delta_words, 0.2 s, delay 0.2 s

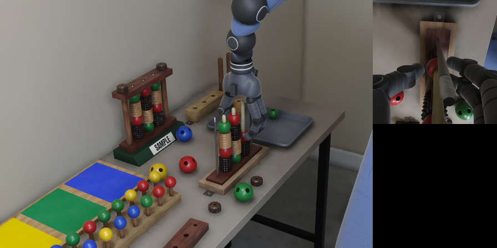R 108 733 1363, -1 100 0, 81 1 -58, 32, tips 0 -28 176, 15 27 179, -15 26 178. Base. Camera 840, -3 46 89, 100 7 0

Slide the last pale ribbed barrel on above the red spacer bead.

R up 60 open 8t500496500i500504500m500506500 B500500500
